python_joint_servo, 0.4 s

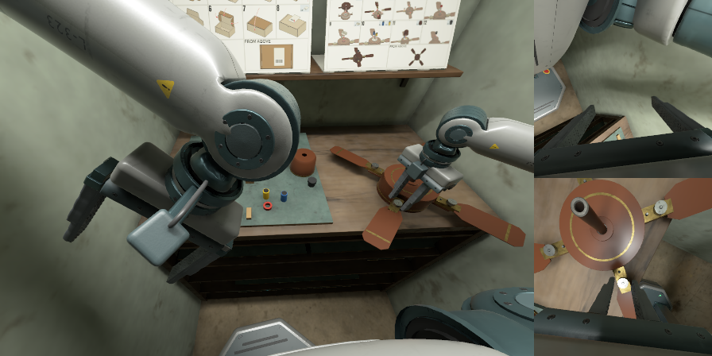R joints 35 87 -35 126 -92 91 121, 405 -488 77, 0 0 -100, -99 -13 0, 38. L joints 130 4 -96 136 -40 101 -79, 276 147 290, 2 71 -70, 30 67 68, 128. Torso joints 715. Base. Camera 132 -19 560, 67 -13 -73, -19 -98 0
right.servo_j([0.617, 1.515, -0.619, 2.204, -1.614, 1.597, 2.108])
right.gripper.move(0.038)
left.servo_j([2.263, 0.072, -1.680, 2.369, -0.702, 1.770, -1.383])
left.gripper.move(0.128)
torso.move(0.715)
base.move(0.000, 0.000, 0.000)

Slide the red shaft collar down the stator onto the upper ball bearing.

right.servo_j([0.824, 1.309, -0.542, 2.249, -1.529, 1.914, 2.160])
right.gripper.move(0.043)
left.servo_j([2.262, 0.073, -1.681, 2.368, -0.703, 1.772, -1.384])
